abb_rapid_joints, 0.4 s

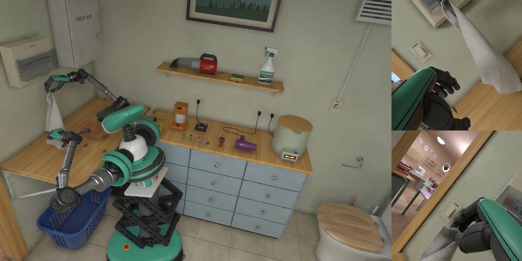R joints 124 26 -54 69 92 -60 -1, 631 -12 1300, 41 48 -77, 50 59 63, 0, tips 17 46 121, 20 57 126, 4 54 124, -12 51 122, -28 53 109. L joints 126 80 -71 142 74 -65 52, 462 158 1093, 48 -16 -86, -82 28 -50, 55, tips 15 -12 124, 21 -82 125, 4 -82 125, -13 -82 122, -28 -84 109. Torso joints 139. Base. Camera -556 1168 2011, 19 -83 -52, -96 -28 10
T_ROB_R: MoveAbsJ [123.7,25.9,-53.7,68.7,92.2,-60.3,-0.7], vmax, fine, tool0;
T_ROB_R: g_MoveTo 0.0;
T_ROB_R: Set_thumb [17.0,46.1,121.5];
T_ROB_R: Set_index [20.2,57.5,125.6];
T_ROB_R: Set_middle [4.3,53.6,124.3];
T_ROB_R: Set_ring [-12.5,50.8,121.6];
T_ROB_R: Set_little [-27.8,52.7,109.0];
T_ROB_L: MoveAbsJ [126.2,80.3,-70.9,141.7,73.7,-64.9,52.1], vmax, fine, tool0;
T_ROB_L: g_MoveTo 55.1;
T_ROB_L: Set_thumb [14.6,-11.8,124.4];
T_ROB_L: Set_index [21.2,-81.8,125.3];
T_ROB_L: Set_middle [3.9,-82.0,125.0];
T_ROB_L: Set_ring [-12.9,-81.8,121.9];
T_ROB_L: Set_little [-28.0,-84.2,109.5];
Set_torso [139.3];
Set_base [0.0,0.0,0.0];

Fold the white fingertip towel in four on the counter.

T_ROB_R: MoveAbsJ [120.6,34.1,-54.8,84.3,92.1,-64.7,7.7], vmax, fine, tool0;
T_ROB_R: Set_thumb [17.4,62.6,113.5];
T_ROB_R: Set_index [19.7,42.6,119.6];
T_ROB_R: Set_middle [4.5,49.5,122.3];
T_ROB_L: MoveAbsJ [126.1,80.4,-71.0,141.8,73.5,-64.9,52.2], vmax, fine, tool0;
T_ROB_L: g_MoveTo 55.3;
T_ROB_L: Set_thumb [14.7,-12.4,124.4];
T_ROB_L: Set_index [21.2,-81.5,125.3];
T_ROB_L: Set_middle [4.0,-81.7,125.1];
T_ROB_L: Set_ring [-12.9,-82.0,121.9];
T_ROB_L: Set_little [-27.9,-83.6,109.5];
Set_base [-0.2,-0.1,0.0];
